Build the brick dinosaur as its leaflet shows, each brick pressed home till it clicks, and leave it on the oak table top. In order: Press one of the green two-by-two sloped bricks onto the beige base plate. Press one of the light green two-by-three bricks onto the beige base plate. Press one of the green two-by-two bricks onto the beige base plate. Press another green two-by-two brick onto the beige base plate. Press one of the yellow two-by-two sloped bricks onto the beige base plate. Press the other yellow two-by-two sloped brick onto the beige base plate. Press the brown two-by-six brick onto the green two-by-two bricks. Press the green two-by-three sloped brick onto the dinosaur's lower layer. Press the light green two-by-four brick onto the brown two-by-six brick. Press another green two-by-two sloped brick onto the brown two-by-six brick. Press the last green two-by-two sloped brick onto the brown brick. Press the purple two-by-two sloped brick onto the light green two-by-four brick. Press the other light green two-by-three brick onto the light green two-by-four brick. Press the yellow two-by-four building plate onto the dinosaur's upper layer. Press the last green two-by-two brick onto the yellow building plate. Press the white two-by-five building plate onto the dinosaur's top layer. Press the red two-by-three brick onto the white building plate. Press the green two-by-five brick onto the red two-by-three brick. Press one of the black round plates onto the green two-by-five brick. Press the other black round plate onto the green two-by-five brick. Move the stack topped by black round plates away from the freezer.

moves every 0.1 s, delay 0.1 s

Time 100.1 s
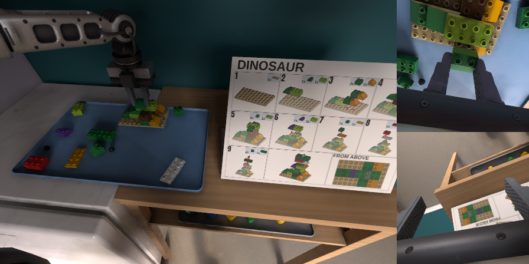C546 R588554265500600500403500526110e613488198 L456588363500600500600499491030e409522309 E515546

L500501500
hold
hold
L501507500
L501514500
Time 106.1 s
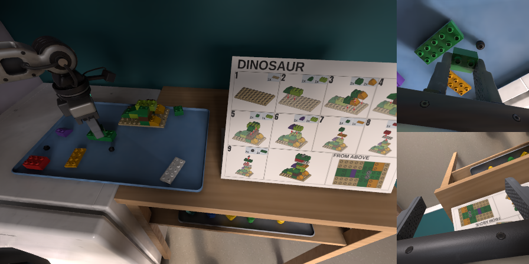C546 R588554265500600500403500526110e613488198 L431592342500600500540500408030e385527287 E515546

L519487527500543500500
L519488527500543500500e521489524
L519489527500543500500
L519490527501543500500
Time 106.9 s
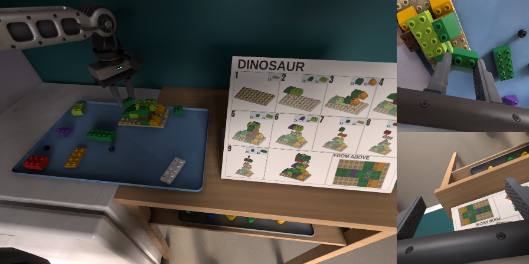C546 R588553265500600500403500526110e613488198 L447584365500600499425500434030e405522307 E515546

L518496527501543500500
L519496527500543500500
L518498525500541500500
L514508519500531500500
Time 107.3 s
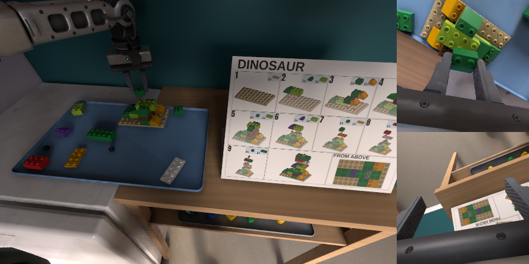C546 R588553265500600500403500526110e613488198 L455582376500600500400500491030e419523315 E515546

L508517512501520500500
L503515506501510500500
L501508502
hold
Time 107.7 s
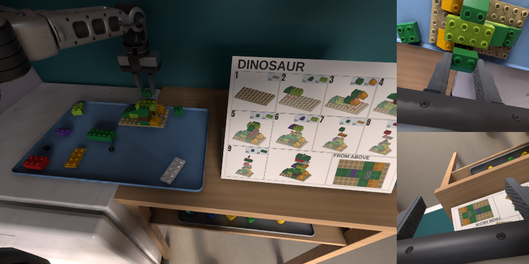C546 R588553265500600500403500526110e613488198 L457587380500600500400500509030e423526316 E515546

hold
L499500500
hold
L500501500
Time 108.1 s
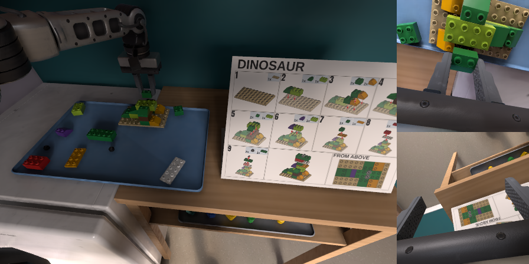C546 R588553265500600500403500526110e613488198 L457588380500600500400500509030e423526316 E515546

L500508500
L499514500e502503502
L499514500
L500510499
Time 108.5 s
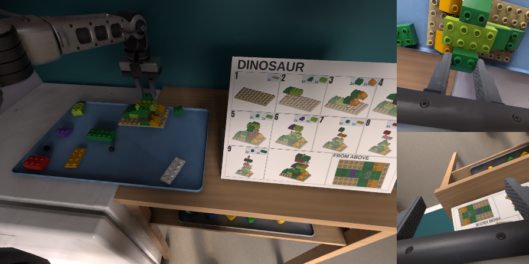C546 R588554265500600500403500526110e613488198 L457592380500600500400500509030e423528317 E515546

L500507498
L500505499
L500506500
L500509500
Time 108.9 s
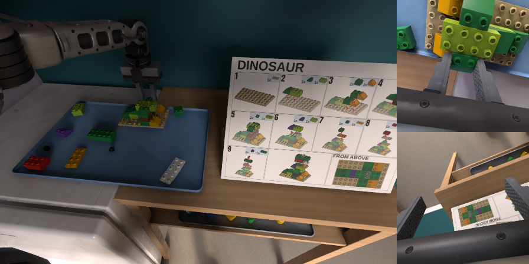C546 R588554265500600500403500526110e613488199 L457595380500600501400500509030e423529317 E515546

L500512500
L500513500
L500512500499500501500
L500511500
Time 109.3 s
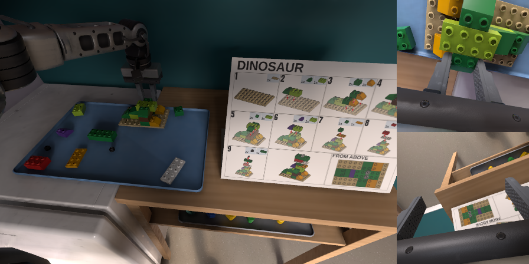C546 R588554265500600500403500526110e613488199 L457595380500600501400500509030e423530317 E515546

L500507500
L500502500
hold
L500501500
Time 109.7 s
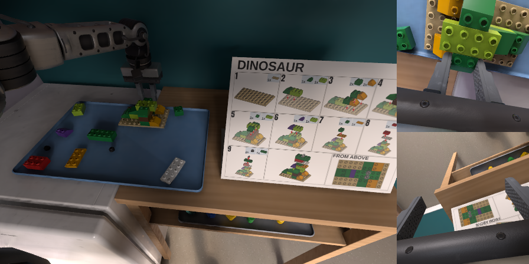C546 R588554265500600500403500526110e613488198 L457595379500600500400500509030e423529317 E515546

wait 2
L500501500500500500511
L500499500
L500491500
L498482499500498501504
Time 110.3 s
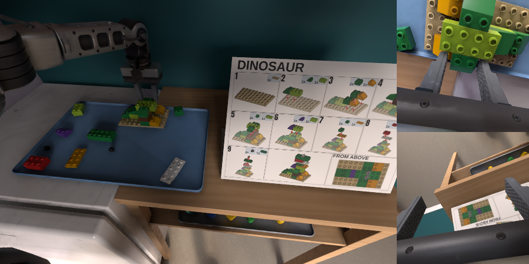C546 R588554265500600500403500526110e613488198 L457595379500600500400500509041e423529317 E515546

L489480495500487500500
L479484491500473500500
L470491488500463500500
L467497486500459500500
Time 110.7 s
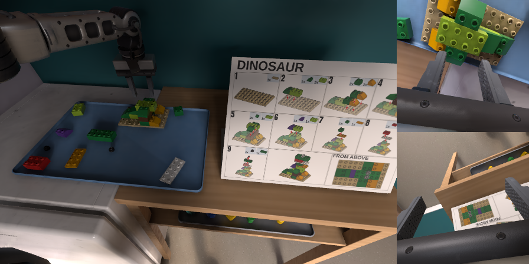C546 R588554265500600500403500526110e613488198 L453588377500600500401500489045e418526314 E515546

L466499485500457500500
L466500485500457500500e473497483
L465501485500457500500e474495481
L466501485500456500500
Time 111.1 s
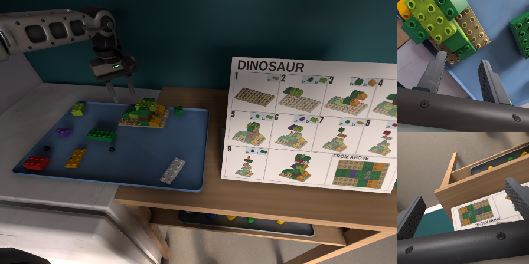C546 R588554265500600500403500526110e613488198 L438587371499600500425500434045e405524307 E515546

L466501485500456500500
L466502485500457500500
L465501485500457500500
L466501485500457500500
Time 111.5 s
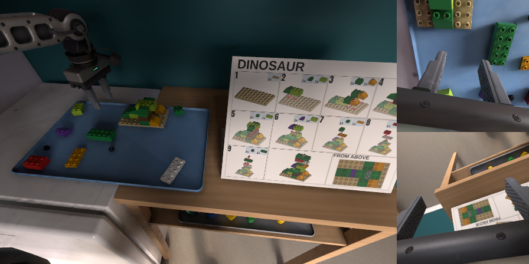C546 R588553265500600500403500526110e613488198 L422587364500600500488500401045e393524297 E515546

L466502485500457500500
L466502486500457500500
L466501486500457500500
L466501485500456500500
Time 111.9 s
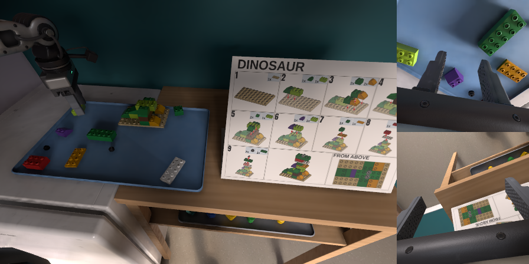C546 R588554265500600500403500526110e613488198 L407588357500600500549500413045e386527288 E515546

L466502485500457500500
L468504486500459500500
L475512489500469500500
L485519493500481500500
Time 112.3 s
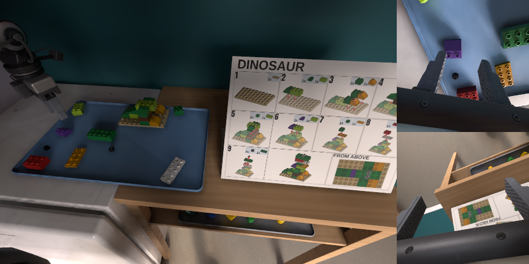C546 R588554265500600500403500526110e613488198 L395589352500600500588500452045e382528281 E515546

L493516497500491501500
L498509500
L500503500500500500500
hold
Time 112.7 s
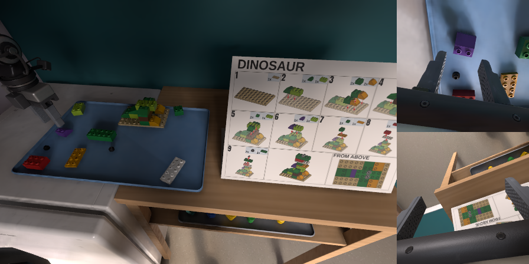C546 R588554265500600500403500526110e613488198 L390595350499600500595501469045e381530280 E515546

hold
L501510500
L501520500500499500500
L501524500
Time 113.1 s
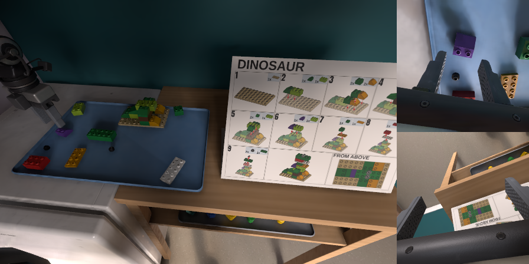C546 R588554265500600500403500526110e613488198 L391596350500600500595500468045e381530280 E515546

L500521501e502500505
L500515500e501499504
L500508500e500500502
hold
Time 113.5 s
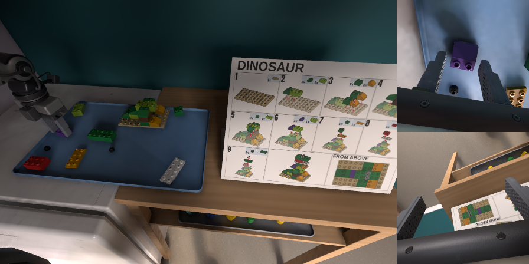C546 R588554265500600500403500526110e613488198 L391606350500600500595500469045e382531282 E515546

hold
hold
L500500500500500500460
L500500500500500500460
L500500500500500500460
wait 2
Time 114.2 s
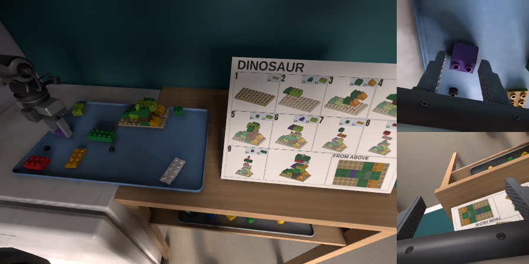C546 R588554265500600500403500526110e613488198 L391606350500600500595500469045e382531282 E515546

hold
L500500500500500500490
L500500500500500500490
L500500500500500500490
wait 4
L500493500
L502486500500498500500
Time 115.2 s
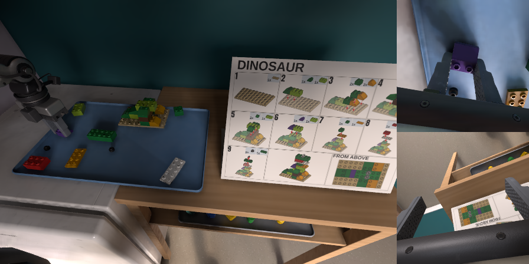C546 R588554265500600500403500526110e613488198 L391606350500600500595500469030e382531282 E515546

L514480505500488500500
L527478510500477500500
L539480514500468500500
L544483516500463500500e515490522
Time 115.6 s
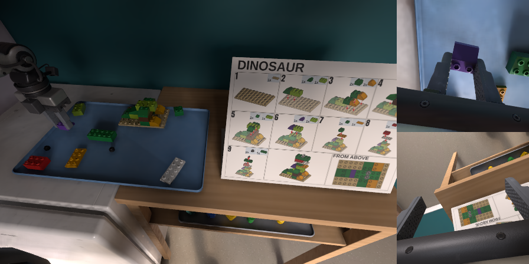C546 R588554265500600500403500526110e613488198 L399598353500600500600500492030e384529285 E515546

L546485517500460500500e518488525
L547485517500459500500
L547486517500459499500
L546486517500459499500
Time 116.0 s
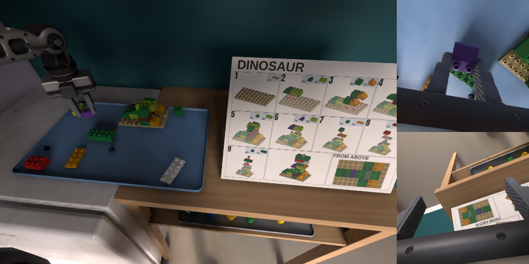C546 R588554265500600500403500526110e613488198 L416592359499600500591501542030e390525293 E515546

L546486517500459500500
L547486517500460500500
L546486517500460500500e533487523
L543489516500462500500e533488520
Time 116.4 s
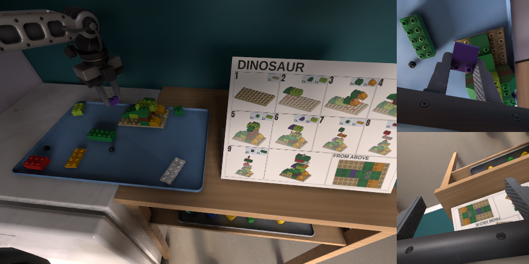C546 R588554265500600500403500526110e613488198 L438585368500600499546500589030e405521307 E515546

L532499512501471500500e525496515
L519512506500483500500e515504509
L508514503500492500500e506508504
L502508501e502504502
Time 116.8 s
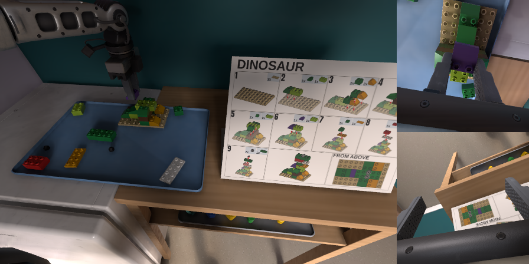C546 R588554265500600500403500526110e613488198 L450585372500600500512500599030e412520311 E515546

L500503500
hold
L500500500
hold
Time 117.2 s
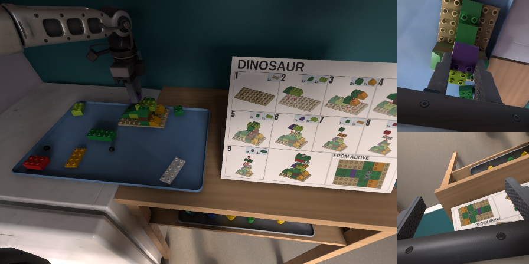C546 R588554265500600500403500526110e613488198 L450587372500600500510500600030e413521312 E515546

hold
L500502500
L500505500500499499500
L500506500
L500505500
L500506499
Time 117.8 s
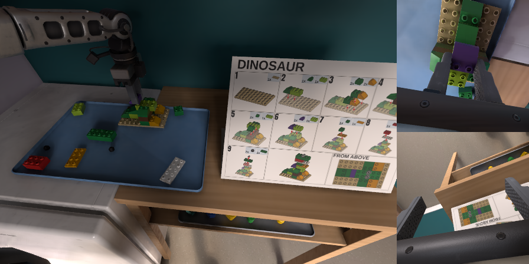C546 R588554265500600500403500526110e613488198 L450589372501600500509500600030e413522312 E515546

L500508499
L500509499
L500509499
hold
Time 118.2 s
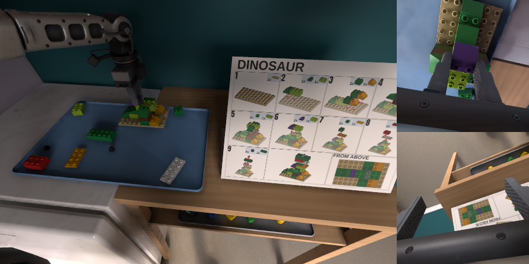C546 R588554265500600500403500526110e613488199 L450590372501600500509500600030e413522312 E515546

hold
L500506499
L500502499
L500501499
hold
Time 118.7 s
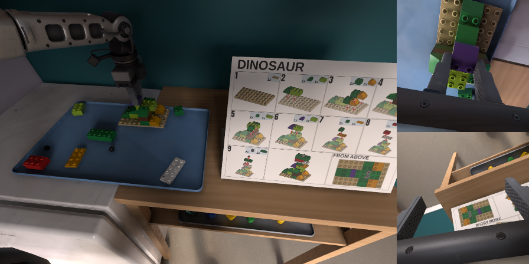C546 R588554265500600500403500526110e613488198 L450590372501600500509500600030e413522312 E515546

hold
hold
L500500500500500500511
L500498500
L500491500
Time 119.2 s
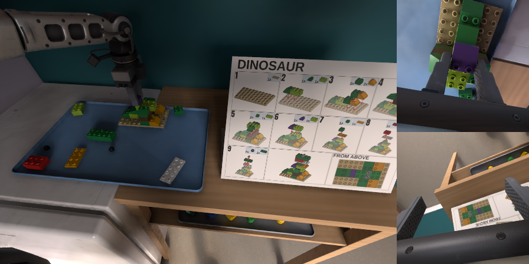C546 R588554265500600500403500526110e613488198 L450590372501600500509500600042e413522312 E515546

L497483500500502500500
L483481502500510500500
L467484504500520500500
L453493506500528500503
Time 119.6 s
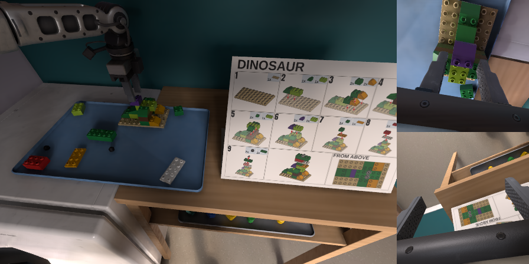C546 R588554265500600500403500526110e613488198 L445583372500600500519500598041e409520309 E515546

L445500506500534500500
L441506506500536501500
L440508506500536501500
L441509506500536500500
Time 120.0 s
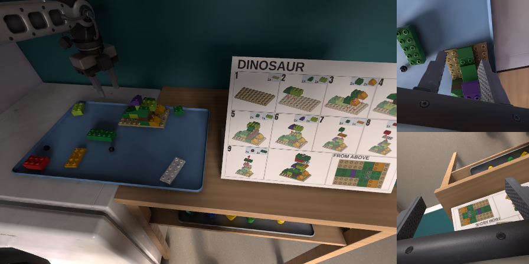C546 R588554265500600500403500526110e613488198 L425583375500600500558500582044e404522306 E515546

L442510506500536500500
L444511506501535500500
L449512506501532501500
L465517504500523501500
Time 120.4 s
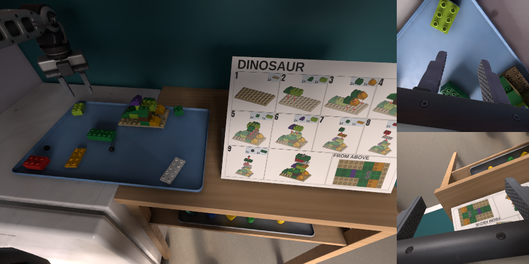C546 R588554265500600500403500526110e613488198 L400587377501600500590499543044e402527305 E515546

L483521503500512501500
L495516502500505501500
L498508501
L500503500
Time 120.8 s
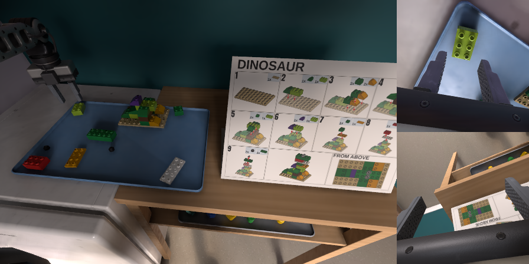C546 R588554265500600500403500526110e613488198 L390595378500600500598500522044e406532308 E515546

hold
hold
hold
L501509501
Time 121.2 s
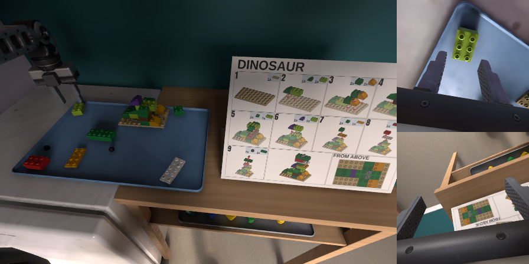C546 R588554265500600500403500526110e613488198 L390596378500600500598500521044e406532308 E515546

L501519501
L501524501
L500521500
L501514500
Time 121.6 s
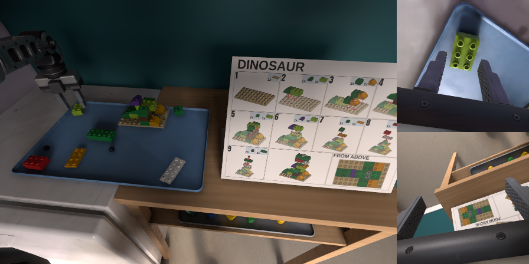C546 R588554265500600500403500526110e613488198 L391604378500600500598500522044e409537310 E515546

L500507500
hold
L500501500
hold
L500500500500500499460
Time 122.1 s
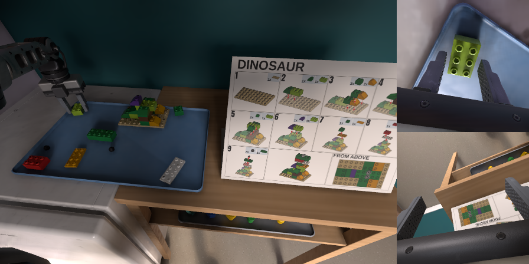C546 R588554265500600500403500526110e613488198 L391606378500600500598500521044e409538310 E515546

L499500500500500499460
L500500500500500500460
L500500500500500500490
L500500500500500500490
